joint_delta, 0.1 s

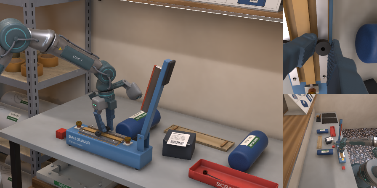R joints 46 28 94 3 52 73, 446 -425 95, 10 -6 -99, 86 -50 12, 22. Torso joints 19. Base. Camera -1102 -1032 854, 90 28 -34, 31 -95 4

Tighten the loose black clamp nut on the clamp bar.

R489497504451494830478 B500500500
